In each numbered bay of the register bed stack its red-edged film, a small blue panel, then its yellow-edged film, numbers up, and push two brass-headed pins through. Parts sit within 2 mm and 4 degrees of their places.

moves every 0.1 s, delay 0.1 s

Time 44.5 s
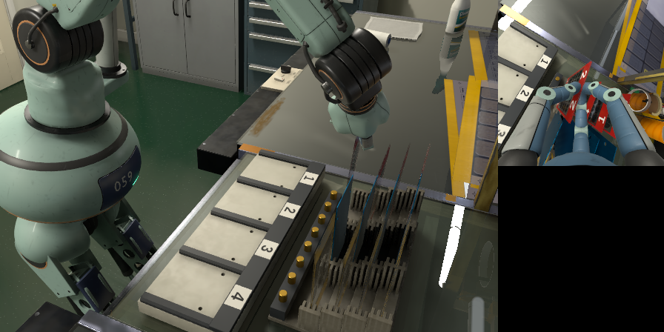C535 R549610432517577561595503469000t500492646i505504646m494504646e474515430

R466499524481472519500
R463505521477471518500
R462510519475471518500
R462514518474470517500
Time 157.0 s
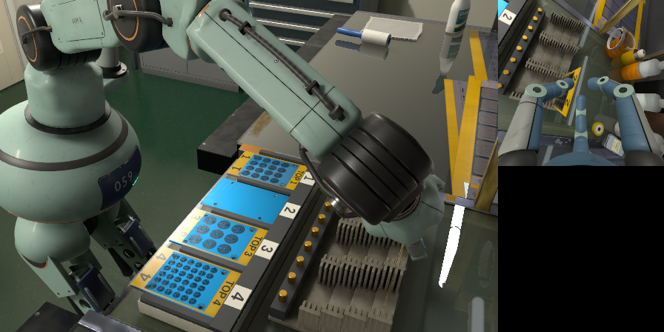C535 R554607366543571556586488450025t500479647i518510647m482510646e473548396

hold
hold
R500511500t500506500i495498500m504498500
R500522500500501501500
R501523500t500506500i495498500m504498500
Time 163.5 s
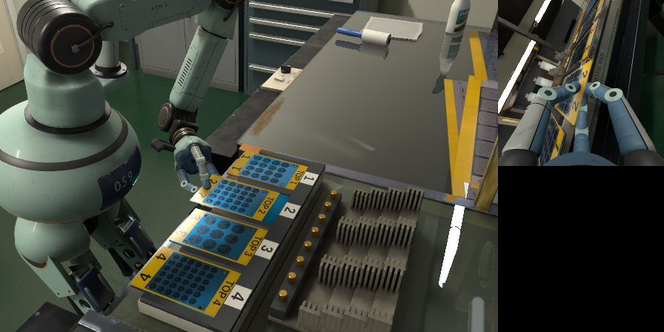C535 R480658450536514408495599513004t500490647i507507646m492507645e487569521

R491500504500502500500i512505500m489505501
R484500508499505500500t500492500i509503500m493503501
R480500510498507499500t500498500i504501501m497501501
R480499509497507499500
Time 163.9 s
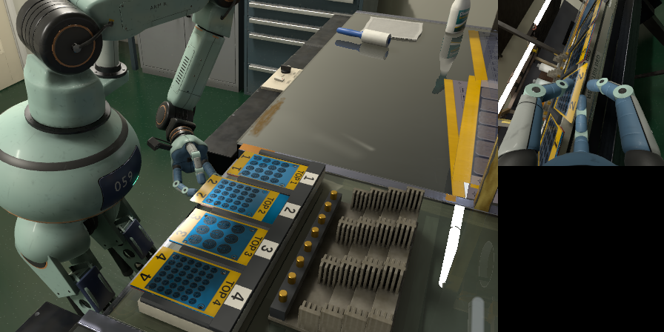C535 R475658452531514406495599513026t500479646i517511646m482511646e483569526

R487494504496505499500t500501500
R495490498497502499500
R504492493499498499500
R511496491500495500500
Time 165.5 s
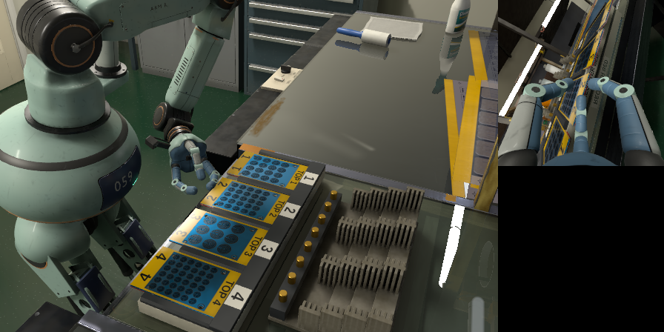C535 R475652450533511406499599511028t500478646i518511647m480510647e484566523

R494479494512519492500i501500500m501501500
R504479484516527490500
R515482474517531488500
R522487466516533486500
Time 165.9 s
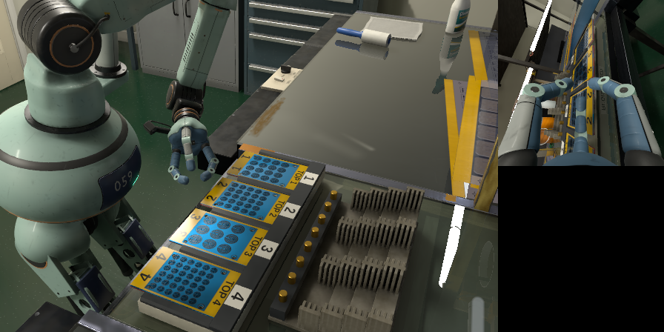C535 R475645445506526404517595527029t500478646i519511647m480511647e490541502

R526491462515533486500
R528494459515531486500
R529496457515529485500
R529497455514529483500
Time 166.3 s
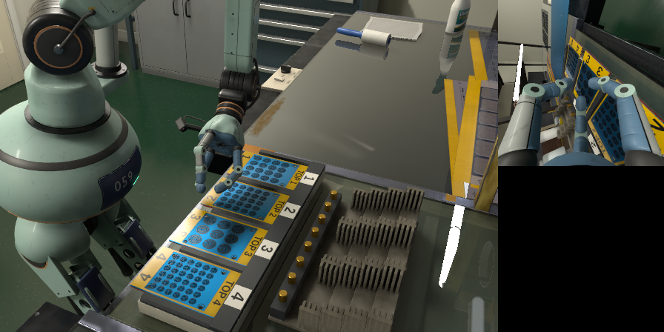C535 R484642428469551419551580531029t500478646i519511647m480511647e490524468

R529497453514528483500
R528497452514526482500
R528498450513525481500
R527500450512525480500
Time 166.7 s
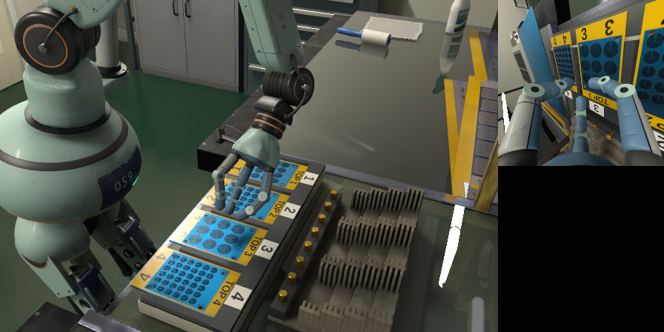C535 R496642408458575449580557517029t500478646i519511647m480511647e483518444

R526501450512525478500
R523502454512523478500
R520503458511522479500
R517505464509521480500
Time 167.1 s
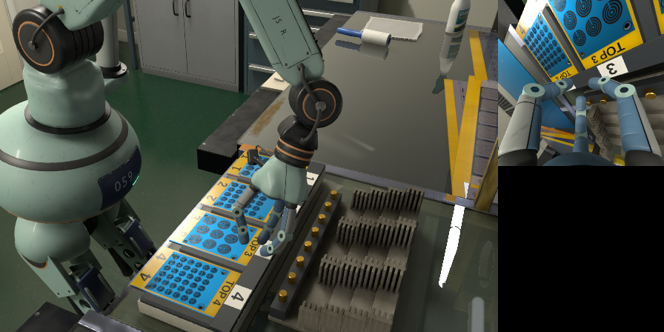C535 R507643388471593479596528492029t500478646i519511647m481511647e477519427

R514506470508519482500
R511507478507516485500
R507508486506513488500
R504508491505511491500
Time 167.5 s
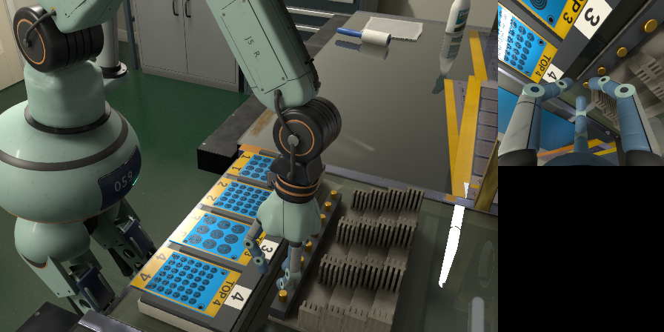C535 R513646377492600495594506468029t500478646i519511647m481511647e473521418

R503506495503508493500
hold
R500501500
hold
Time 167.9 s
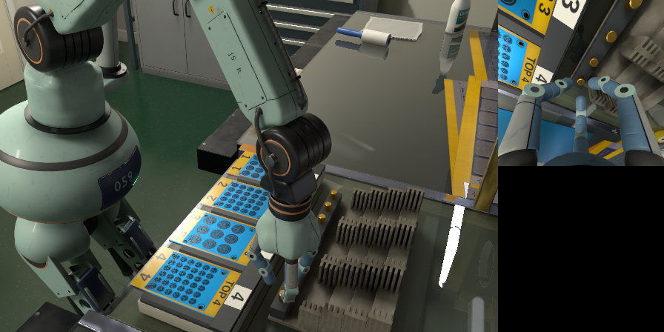C535 R515648375500600500591500459029t500478646i519511647m481511647e472522416

hold
R499509500501500500500t500504500i495498500m505497500
R499518501
R500517500500500501500t500504501i495497500m505497500
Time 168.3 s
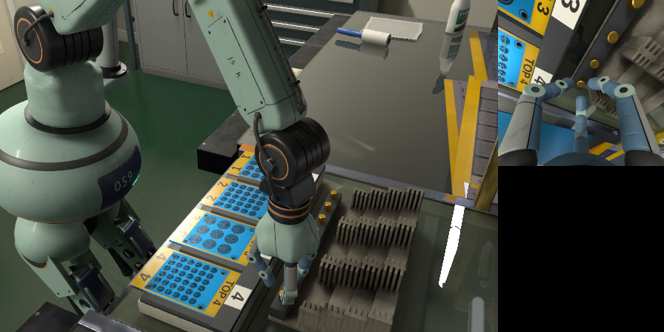C535 R514652375500600501591500459023t500480646i516510647m483510647e473525414

R500510500t500504501i495497500m505497500
R500505500t500505500i495497500m505497500
Rt500506500i495497500m505497500
Rt500506499i495497499m505497499
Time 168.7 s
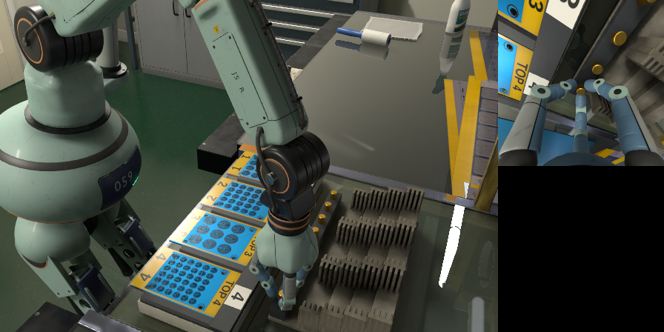C535 R515655375499600500591501459012t500486647i512507648m488507648e475526414

R500498501t500502500i498499499m502499499
R500491500t500504497i493496496m507496496
R499482500500499500500t500507495i489494493m511493493
R493478499500494500500t500510494i486492491m514492491
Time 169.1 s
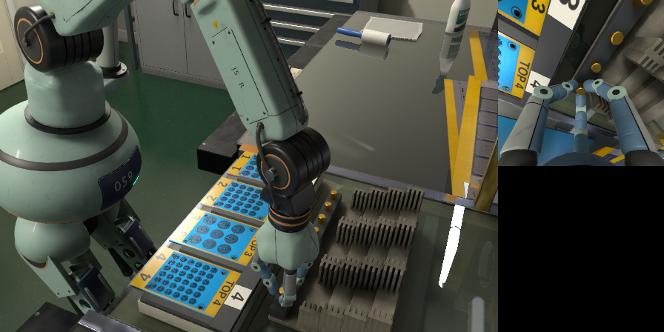C535 R514651375499600500591501459010t500487646i511506647m489506647e473524415

R484478498500488500500i487493492
R466483495501483500500m513493493
R451488492501479500500
R444495491500479500500
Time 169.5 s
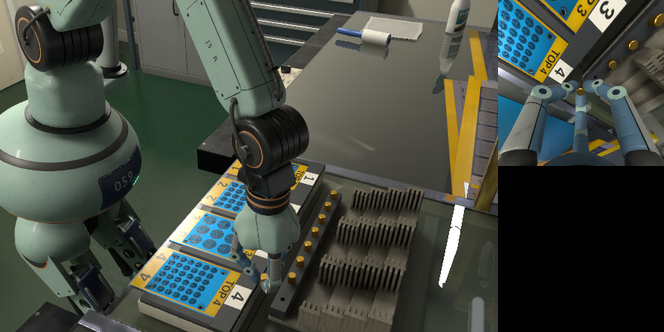C535 R501643373500600501598500482009t500487646i510506646m489506647e464515416

R447500492500481500500
R458503494500483501500
R472504496500487501500
R487506498500492501500
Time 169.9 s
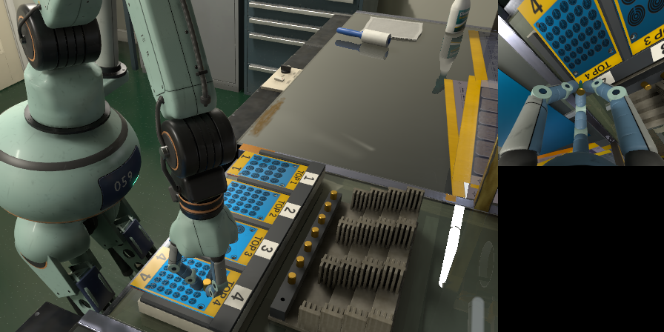C535 R482644371500600501600500507009t500487646i510506646m489506647e456511413

R496506499
R500504500
hold
hold
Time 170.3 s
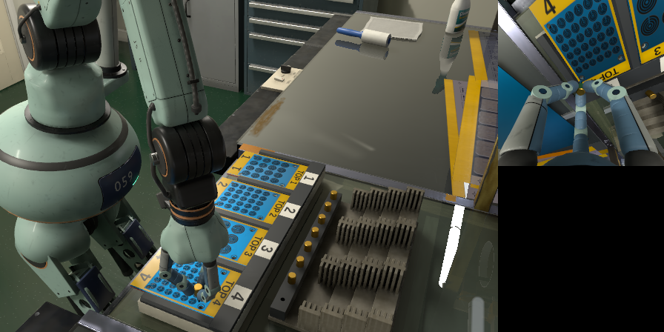C535 R481646371499600501599501510009t500487646i510506646m489506647e457512413

R501504501
R501507502499500499500
R501508501
R500508500
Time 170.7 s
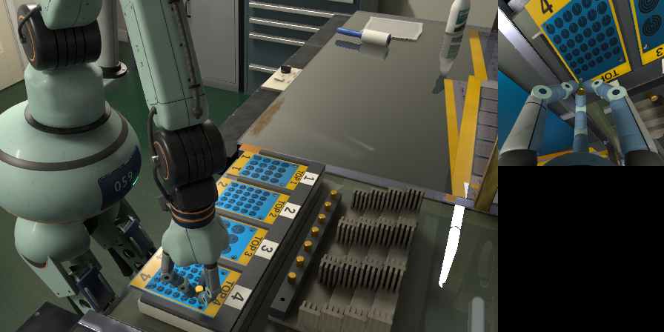C535 R482648371500600500599500510009t500487646i510506646m489506647e458513412

R500510500
R500511500
R500510500
R499509500
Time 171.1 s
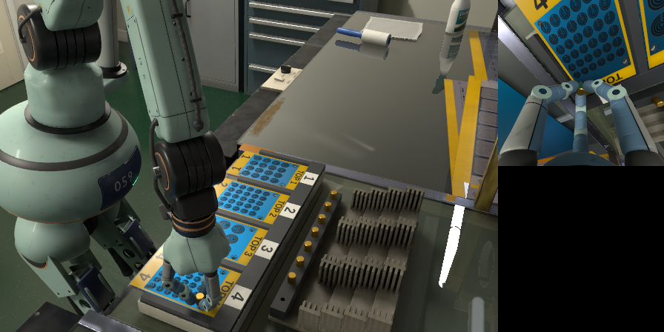C535 R482653371500600500599500510009t500487646i510506646m489506647e459516410

R500506500
R500502500
hold
hold
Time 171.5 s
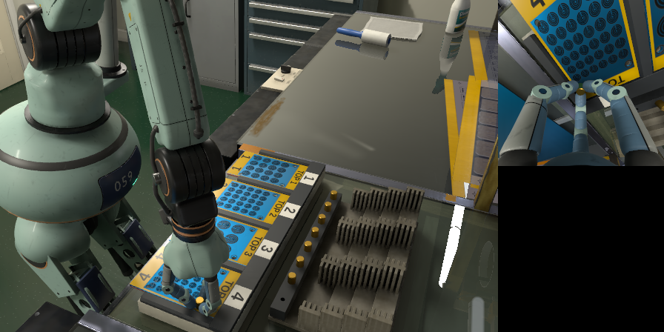C535 R482654371500600500600500510009t500487646i510506646m489506646e460517409

R500500500t500507497i491495495m510495495
Rt500502499i497498498m504498498
R500499500t500499500i501501500m499500500
R500498500500501500500t500497500i503502500m497502500
R501492500500503500500t500495500i504502500m496502500
R505485502500505500500t500491500i508505500m492505500
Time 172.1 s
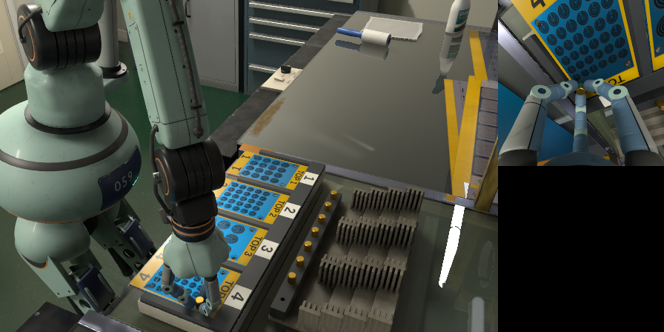C535 R482653371500600500600500509014t500484646i513507647m487507647e459516410

R518484507500510500500t500494500i506504500
R533488513500516500500t500497500m496503500
R549493518500518500500
R558497521501518500500
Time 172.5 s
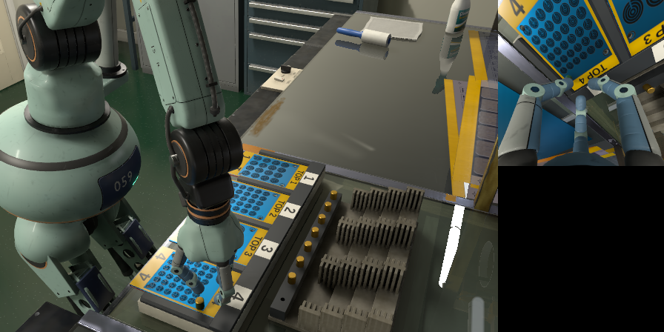C535 R492647375500600499600500491028t500478646i519511646m481511647e463514416

R558501522501518500500
R551503520500517499500
R536503514500514499500
R522503508501511499500
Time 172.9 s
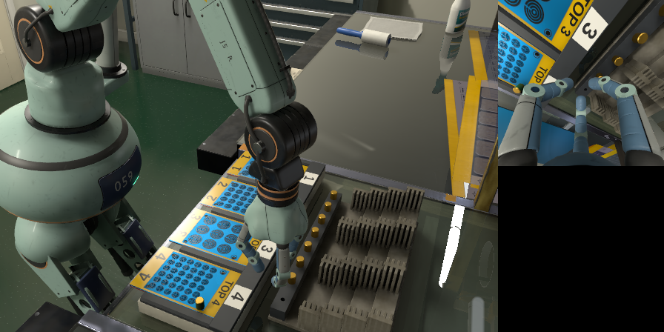C535 R515648383499600499594500466028t500478646i519511647m481511647e473520420

R510502504501506499500
R503501501500502500500
hold
hold
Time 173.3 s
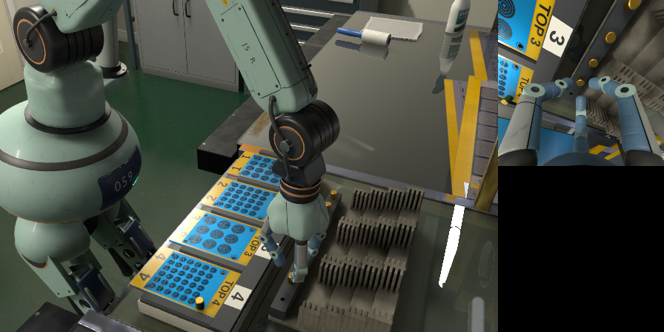C535 R519648385499600500591501458028t500478646i519511647m481511647e475521421

R498509499t500505500i496498500m505497500
R498518499500499500500
R499517499i496497500
R500510500t500505500i496497500m505497500
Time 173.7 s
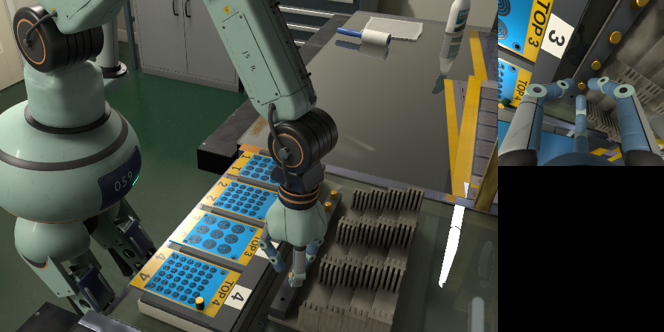C535 R519653385499600500591501459021t500482646i516510647m485509647e476524419

Ri496497500m505497500
Rt500504500i496498500m505497500
R500500500t500505500i495498500m505497500
R500499500i499500499m501499499
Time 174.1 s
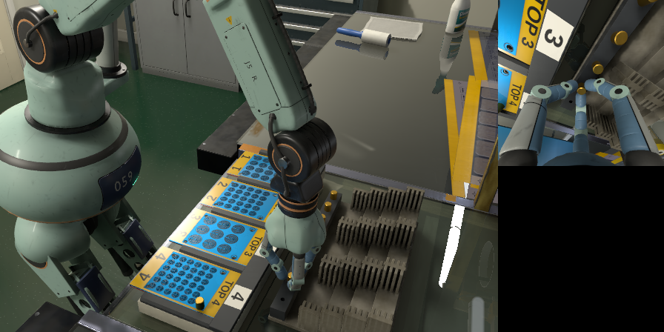C535 R519655385499600500591501459012t500487647i513507647m489506648e477525419

R500491500t500502499i496498498m505497497
R499483500500501500500t500505497i491495495m510495494
R495479501500506500500t500508495i487492493m514492492
R488480502500511500500t500509495i486492492m514492492
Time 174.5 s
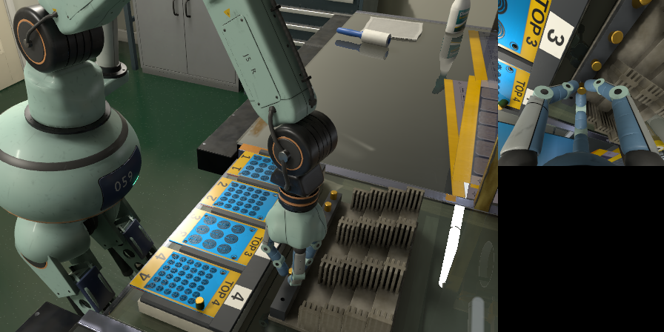C535 R518649385499600500590500456009t500488646i512507647m490506647e474521420

R472483503500517500500
R456487505500521500500i487493493
R449493507500522500500
R450499507501520500500m513493493
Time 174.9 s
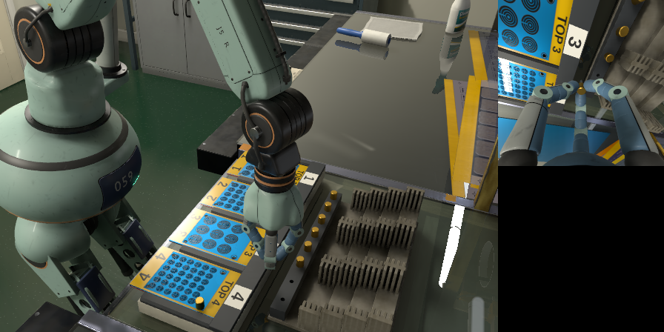C535 R501643387500600500573500432009t500488646i512507647m490505647e465511423

R462503505501517500500
R476505503500514500500
R489506502
R497506501500502501500
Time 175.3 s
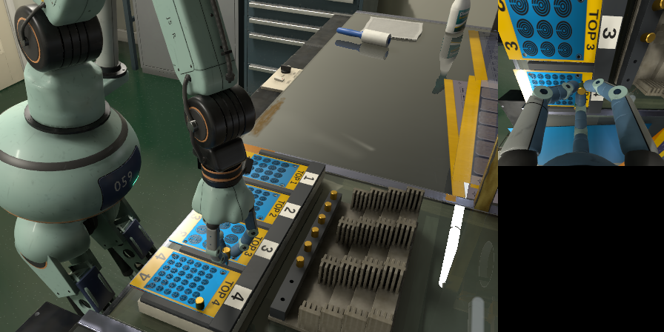C535 R490645389501600500559499419009t500488646i512507647m490505647e460508422

R500504500
hold
hold
R500503500
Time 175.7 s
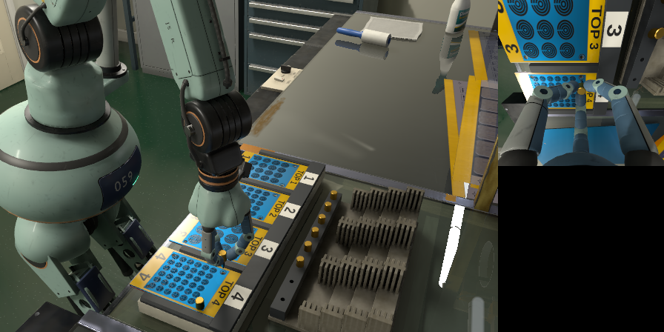C535 R490646389500600500558500419009t500488646i512507647m490505647e461509422

R500506499500500501500
R500507499
R500508500
R500510500
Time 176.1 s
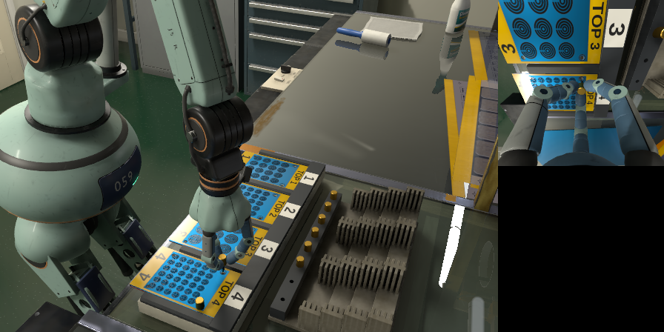C535 R489649389499600500558501419009t500488646i512507647m490505647e463511420

R500511500
R500510500
R500509500
R500505500
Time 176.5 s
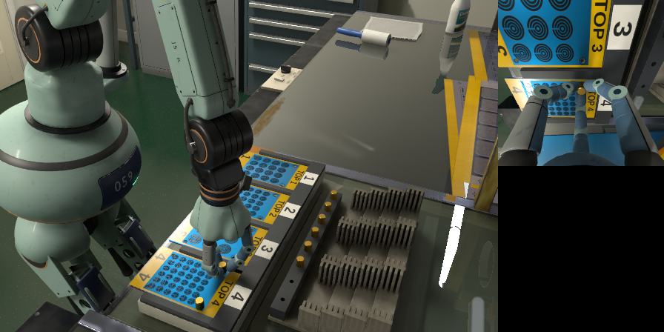C535 R489654389499600500558501419009t500488646i512507647m490505647e465514418

R500502500
hold
Rm513494493
Rt500507497i490494495m510496495
R500500500t500502499i497498498m503498498
Rt500499500i501501500m499500500
R500499500t500497500i503502500m497501500
R500498500t500495500i504502500m496502500
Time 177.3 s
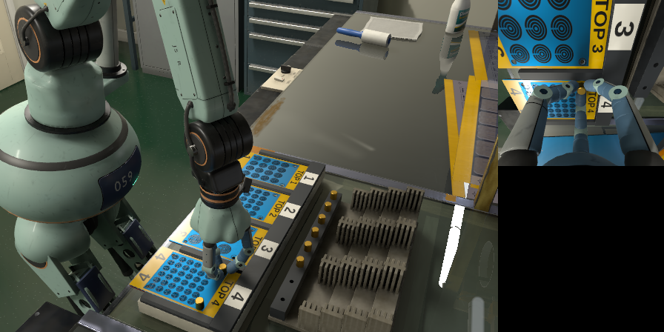C535 R489654389499600500558501419012t500487646i513507647m489506647e465514418

R501492500500498500500t500490500i507504500m491506500
R504486500500495500500t500493500i505503500m493505500
R515485503500490500500i503502500
R528489505500485500500m498501500
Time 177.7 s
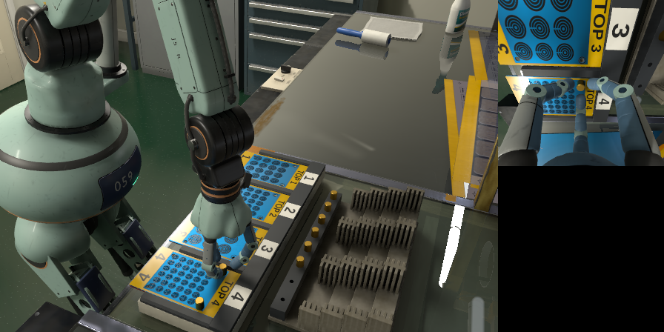C535 R492649389499600500565500424028t500478646i519511647m481511647e464511421

R543493508500481500500
R554497510501480500500
R553501509501482500500
R548503508500483499500
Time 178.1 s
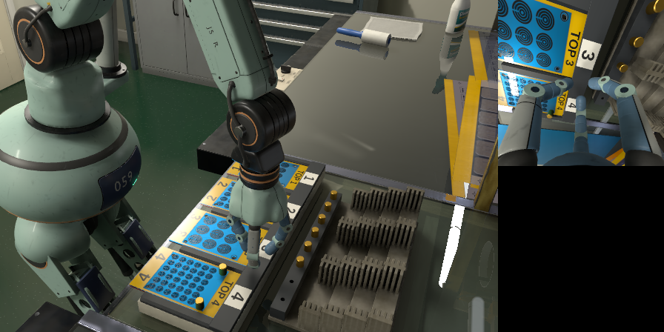C535 R511647392499600500582501442029t500478646i519511647m481511647e472516424

R533503506500486499500
R519503504500490499500
R509502501500495499500
hold
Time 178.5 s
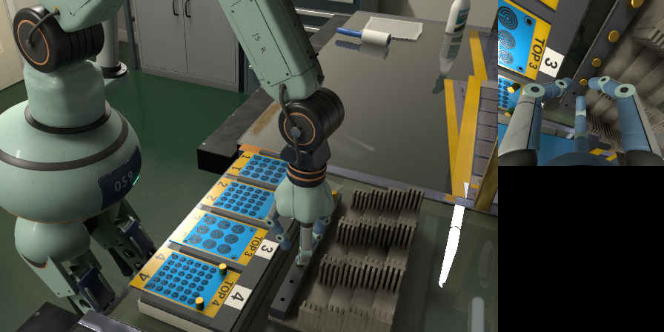C535 R523648394499600500591501458029t500478646i519511647m481511647e477520425

R500500500
hold
R499501500t500504500i495498500m505497500
R499509500
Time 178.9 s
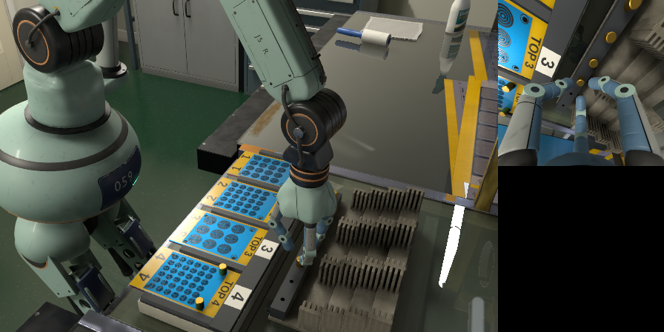C535 R524648394500600500591500459028t500478646i519511647m481511647e477520425

R499517499t500504501i495497500m505497500
R499516499t500504500i495497499m506497499
R499510500t500505500i495497500m505497500
Rt500506500m505497500
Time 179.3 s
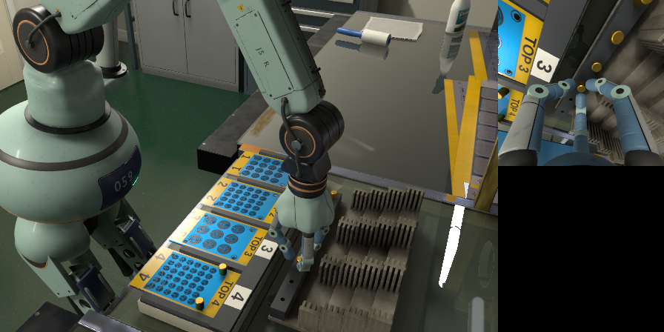C535 R523654394500600500591500459014t500484647i513507646m488507647e479524424

R500501500t500505500i501500500m505497500
R500501500t500505500i501500499m500500499
R500500500t500503498i494496497m506496496
R500492500t500506496i488493494m509494494
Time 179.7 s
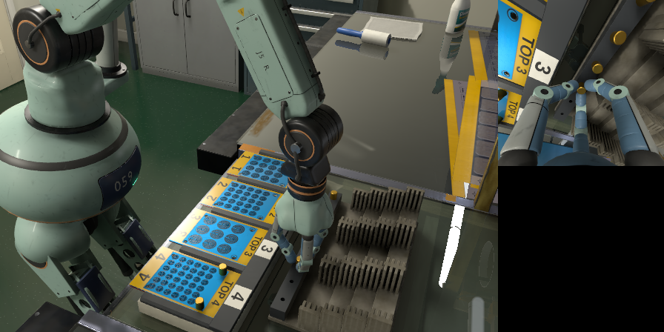C535 R523655394500600500591500459012t500488647i513508647m489507647e479524424

R500483500500499500500m510494494
R495478501500494500500t500507496m510495495
R487479501500489500500
R472483503500484500500
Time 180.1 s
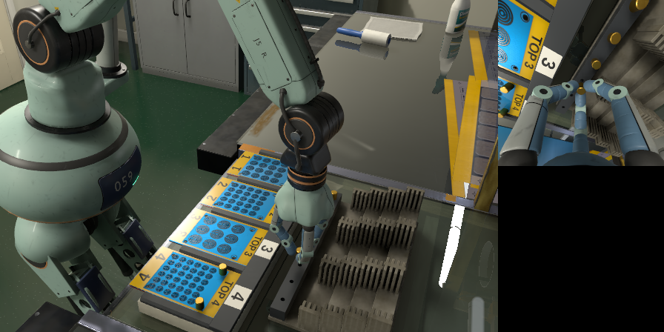C535 R522647395500600500593500464009t500487646i511507646m489505646e475518426

R457488505500479500500i489494495m511496495
R450494506500479500500t500508496i489494494m511495494
R450499506500480501500i488493494m512495494
R462503505500483501500t500509495i486492492m513494493
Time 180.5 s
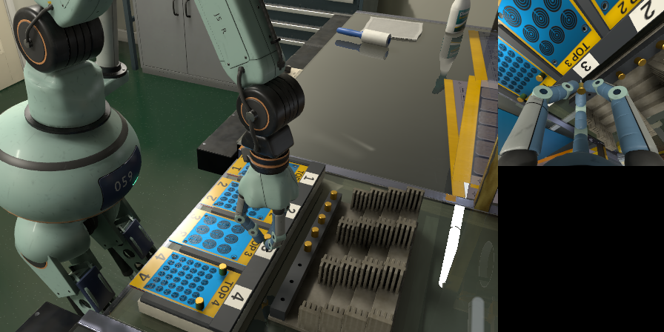C535 R503643397501600500600499493009t500487646i511507647m490506647e464508427

R476504503500486501500
R489505501500492501500
R497506500i487493493
hold
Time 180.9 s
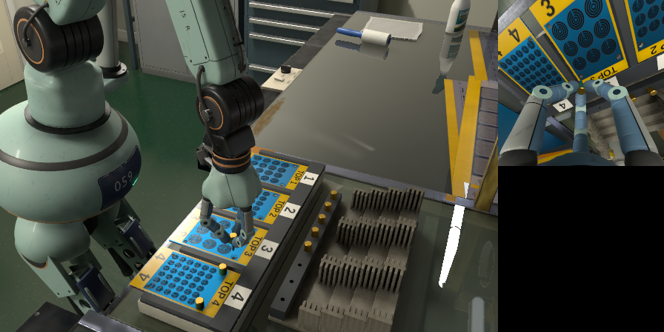C535 R494645398500600500599500510009t500488646i511507646m490506646e463508427

R500502500
hold
R500500500
hold
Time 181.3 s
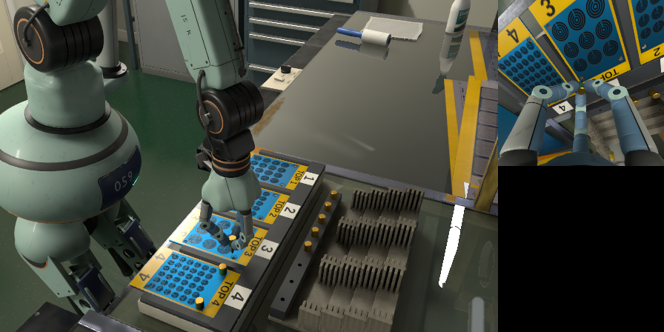C535 R494646398500600500600500510009t500488646i511507647m490506646e463508426

R501503500502500499500
R501506499
R501508499502500499500
R501508500
